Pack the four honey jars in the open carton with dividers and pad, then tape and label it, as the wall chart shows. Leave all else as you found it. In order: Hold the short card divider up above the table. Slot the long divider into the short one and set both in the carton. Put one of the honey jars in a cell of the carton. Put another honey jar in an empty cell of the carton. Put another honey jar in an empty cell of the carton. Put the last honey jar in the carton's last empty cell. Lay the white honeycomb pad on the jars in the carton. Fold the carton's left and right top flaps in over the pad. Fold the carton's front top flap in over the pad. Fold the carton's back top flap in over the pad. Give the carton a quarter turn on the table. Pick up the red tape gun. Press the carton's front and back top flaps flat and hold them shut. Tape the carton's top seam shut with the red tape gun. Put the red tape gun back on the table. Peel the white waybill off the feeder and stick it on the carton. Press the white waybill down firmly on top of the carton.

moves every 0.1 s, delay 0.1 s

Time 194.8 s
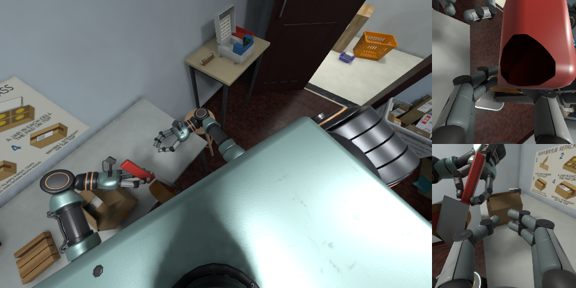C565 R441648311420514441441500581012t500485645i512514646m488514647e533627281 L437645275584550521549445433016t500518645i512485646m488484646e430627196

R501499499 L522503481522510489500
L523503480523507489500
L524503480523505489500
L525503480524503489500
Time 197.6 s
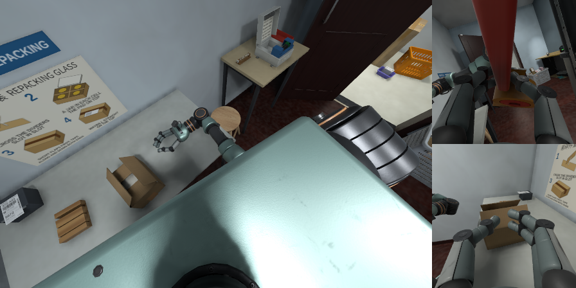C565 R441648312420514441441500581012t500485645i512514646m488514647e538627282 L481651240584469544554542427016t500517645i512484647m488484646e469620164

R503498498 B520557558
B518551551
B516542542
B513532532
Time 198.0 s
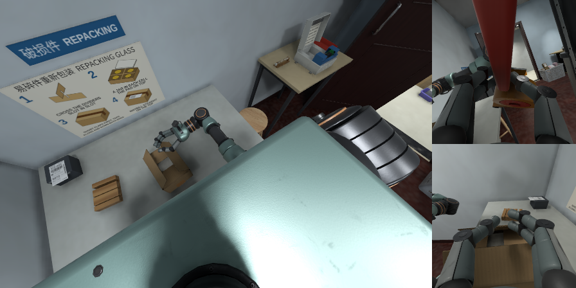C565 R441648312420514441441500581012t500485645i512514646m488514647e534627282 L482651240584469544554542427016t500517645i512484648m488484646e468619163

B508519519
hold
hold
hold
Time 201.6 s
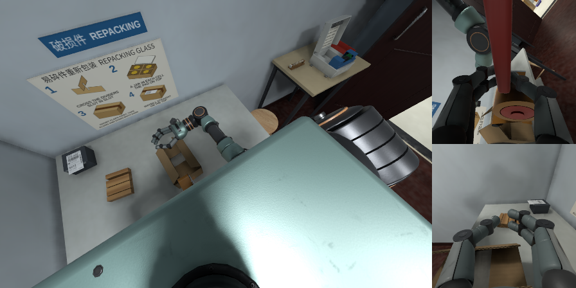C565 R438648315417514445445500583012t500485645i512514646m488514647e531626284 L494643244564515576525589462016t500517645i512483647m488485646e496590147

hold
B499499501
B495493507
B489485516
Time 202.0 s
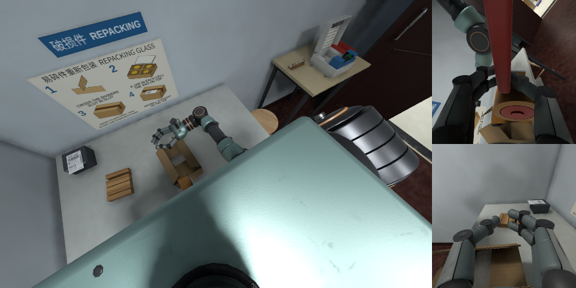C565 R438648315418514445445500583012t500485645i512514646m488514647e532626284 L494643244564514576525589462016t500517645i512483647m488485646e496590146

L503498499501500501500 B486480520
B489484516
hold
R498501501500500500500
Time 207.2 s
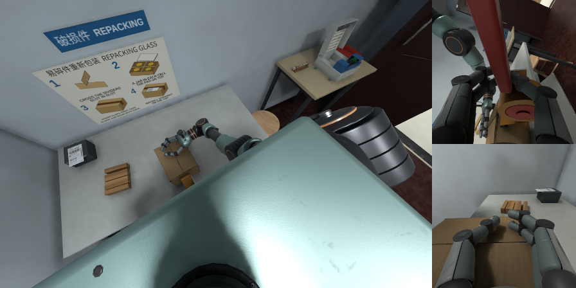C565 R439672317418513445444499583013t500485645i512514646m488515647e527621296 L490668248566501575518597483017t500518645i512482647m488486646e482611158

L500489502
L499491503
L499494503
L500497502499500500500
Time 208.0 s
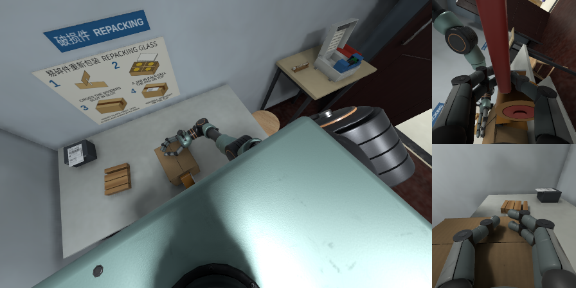C565 R439672317418513445444499583012t500485645i512514646m488514646e527621296 L491663248567505574525592472016t500518645i512483646m488486646e485608155

L497472506488500492500
L495467509488500492500
L494467511488500492500
L491468515487499491500
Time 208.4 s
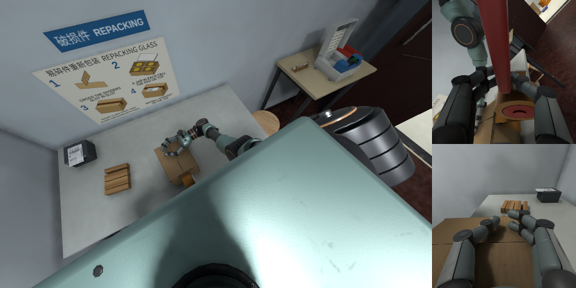C565 R439672317418513445444499583012t500485645i512514646m488514646e527621296 L489653250568510573535583457016t500518645i512483646m488485646e486605153

Rm500500501 L489471517486499490500
L488472519485500490500
L488472520485500490500
L488473520485500490500
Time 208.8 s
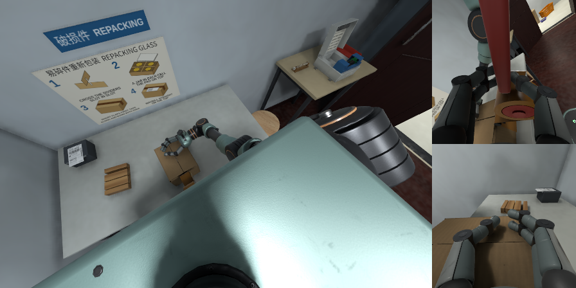C565 R439672317418513445444499583012t500485645i512514646m488514647e527621296 L484641257569515571545567441016t500518645i512483646m488485646e486606154

L488473519486500490500
Rm500501500 L487476521485500490500
L486481522485500490500
L485486525485500490500i500522491m500513495
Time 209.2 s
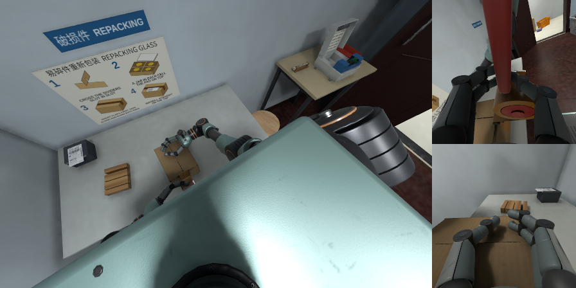C565 R439672317418513445444499583012t500485645i512514646m488514647e527621296 L478632266572520567554545429016t500518645i512483646m488485646e483612161

Rm500501499 L483489526485500490500
L483491527484499490500
L483492527484499490500
L484492527485500489500
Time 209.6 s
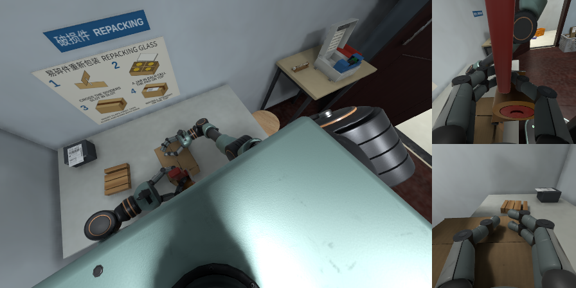C565 R439672317418513445444499583012t500485645i512514646m488514646e527621295 L470627278575524562559517421016t500518645i512484646m488485646e472625178

Rm500502500 L484492526485500490500
L484492525485500491500
L486492523487499492500
Rm500502501 L490494517490499493500
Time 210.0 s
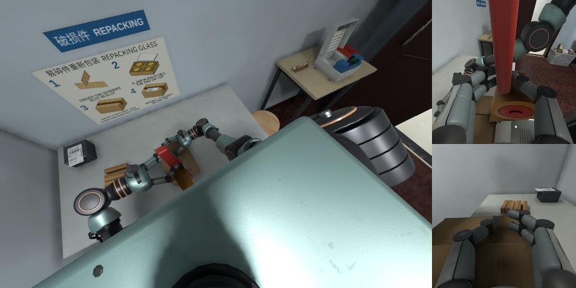C565 R439672317418513445444500583012t500485645i512514646m488514646e527621295 L464625288579526556560492420016t500517645i512484646m488485647e461630192

L494495511493500495500
L497497505
hold
hold
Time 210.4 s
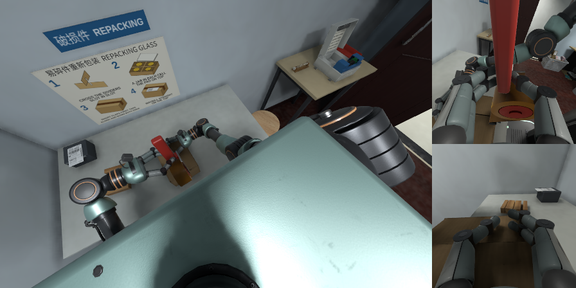C565 R439672317418513445444500583012t500485645i512514646m488514646e527621295 L461624291580526554559485421016t500517645i512484646m488484647e458630196

hold
hold
L500501501497500499500
L499503503496500499500
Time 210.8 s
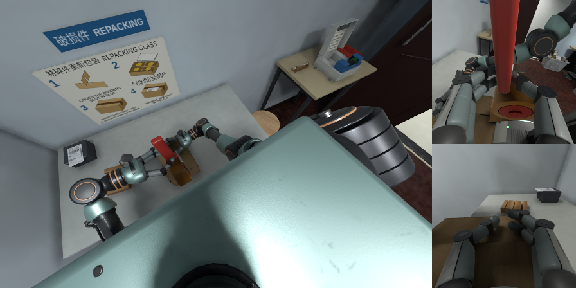C565 R439672317418513445444500583013t500485645i512514646m488514647e527621295 L461624291580526554559484421016t500517645i512484646m488484647e458630196

L499505505496500499500i500520491m500515494
L499506504497500500500
L500506502
L500506500
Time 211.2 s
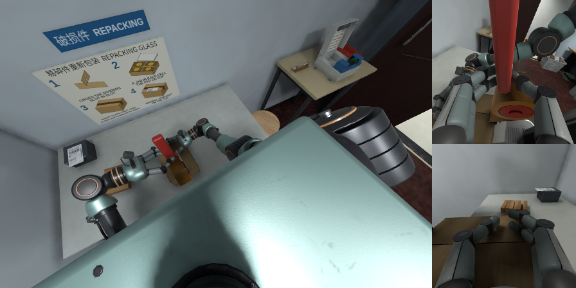C565 R439673317418514445445500583013t500485645i512514646m488515647e527621295 L461626293580528553559481421016t500517645i512484646m488485646e458630198

L500505499500500501500
L500505499
L500505500501500502500
R501499500 L499505501502500503500
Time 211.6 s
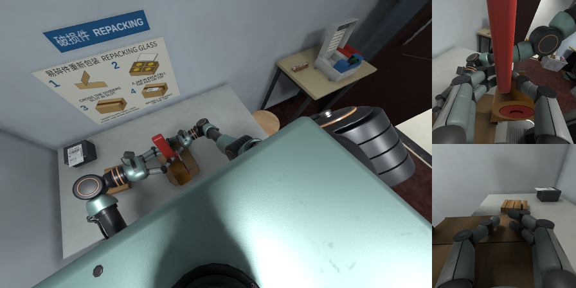C565 R439673317418514445445500583013t500485645i512514646m488516647e527621295 L460627294580527554559483421016t500518645i512484646m488485646e457630199

R503495501 L498505502502500503500
R505491502 L497505503502500502500
R509487505m500499500 L497504503
R514485509 L498504502
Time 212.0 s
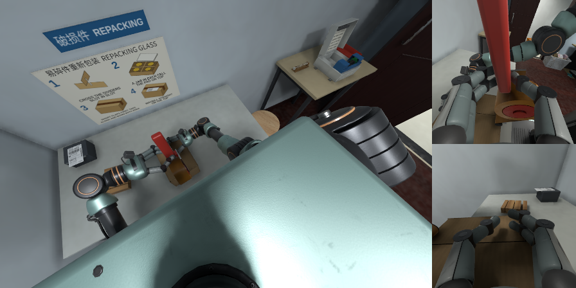C565 R441670318417514445445500583013t500485645i512514646m488516647e530623293 L459627295579527555559487421016t500518645i512483646m488486646e457630199

R524485515
R532486520500500500500 L499504499500500502500
R537487523
R534484523501500501500
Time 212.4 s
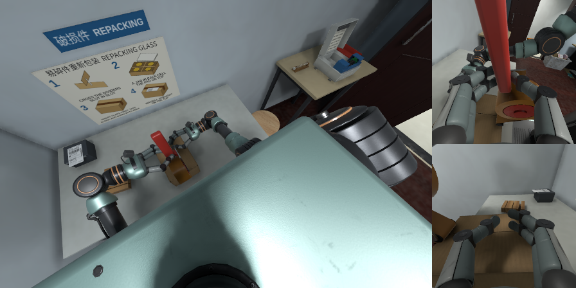C565 R453664326417514445445500583013t500485645i512514646m488515647e539624295 L459627295579527555559487421016t500518645i512483646m488486646e456630200

R522471526503500502500
R510459530506500504500 L499504499
R504457537507500505500
R503463540507501505500
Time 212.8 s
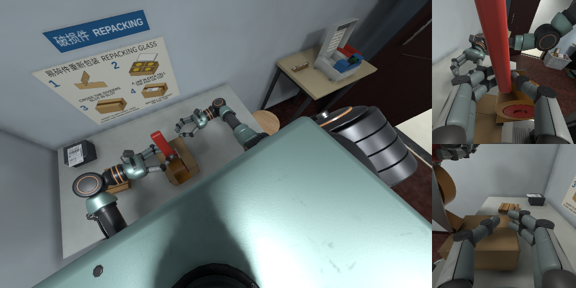C565 R460650339417514447445492583013t500485645i512514646m488515647e544622302 L459627296579527555559487421016t500518645i512483646m488486646e456630200

R503475533505501504500
R502483521503500502500 Li500522491m500513495
R501491510502500501500
hold
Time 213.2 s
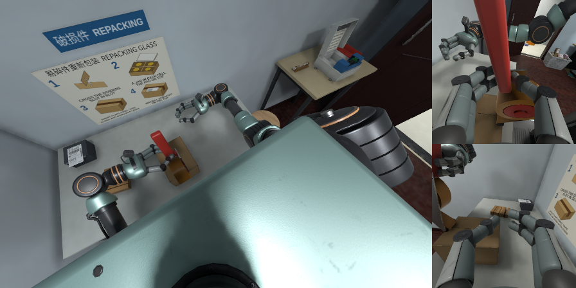C565 R460642349416514448446485583013t500485645i512514646m488515647e543617309 L459627295579527555559487421016t500518645i512483646m488486646e456630200

hold
hold
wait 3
R499500498
hold
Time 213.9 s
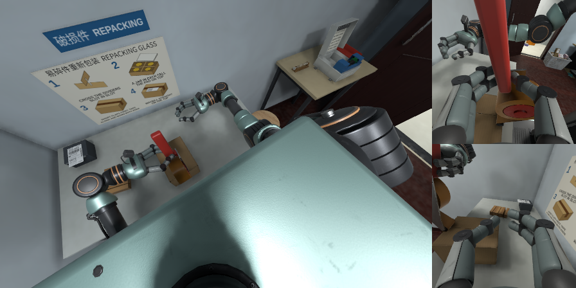C565 R460642349416514448446485583013t500485645i512514646m488515647e543617310 L459627295579527555559487421016t500518645i512483646m488486646e456630200

hold
hold
B503500500
B513500500
B528500500
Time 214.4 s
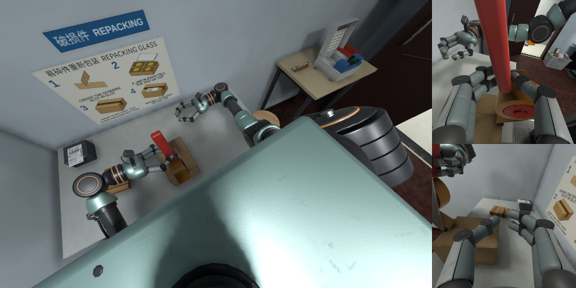C565 R460642349416514448446485583013t500485645i512514646m488515647e543618310 L459627296579527555559487421016t500518645i512483647m488486646e456630200

B541500500
B551500500
R497503505 B556500500
B556500500
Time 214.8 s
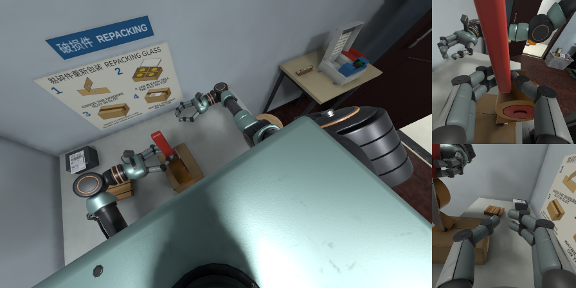C565 R460642350416514448446485583013t500485645i512514646m488515647e541617313 L459627296579528555559487421016t500517645i512482647m488486646e454630203

B550500500
B541500500
Li500525489 B529500500
B515500500
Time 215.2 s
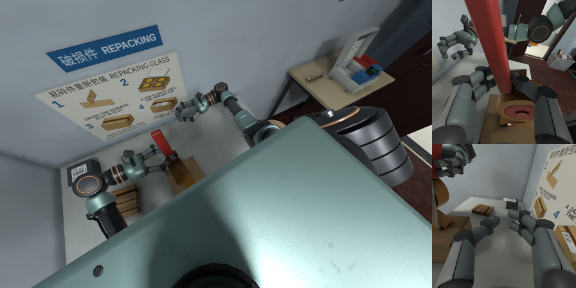C565 R461643348416514448446485583013t500485645i512514646m488515647e544618309 L460627295579528554559486421016t500517645i512481647m488485646e457630199

hold
hold
R501498497500500500500
hold
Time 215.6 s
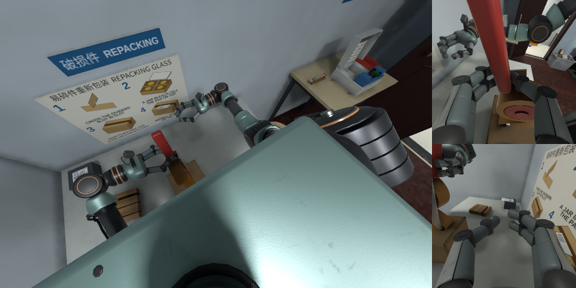C565 R461642349416514448446485583013t500485645i512514646m488515647e544618309 L459627295579528554559486421016t500517645i512482647m488485646e456630199

hold
hold
hold
hold
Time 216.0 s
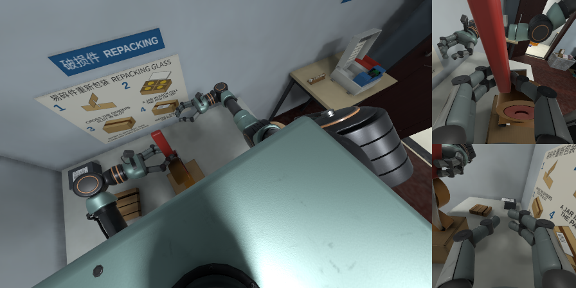C565 R460643349416514448446485583013t500485645i512514646m488515647e543617309 L459627295579528554559486421016t500517645i512482647m488485646e456630199

hold
hold
L500499500500500500500
R500501500 L499498500
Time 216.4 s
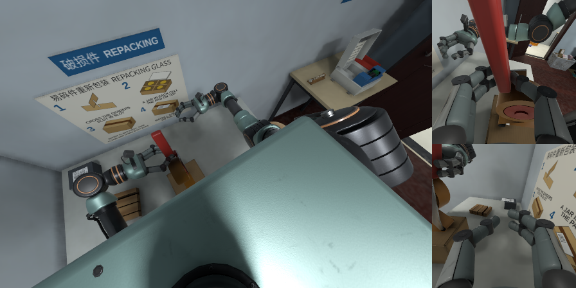C565 R460643349416514448446485583013t500485645i512514646m488515647e543618310 L459627295579528554559486421016t500517645i512482647m488485646e456630200

R500503499e499503501 Le499504501
R500505499e499506500 Le499507501
R500506498e499509500 Le499509502
R500508499e499510501 L500500498500500500500e499510503
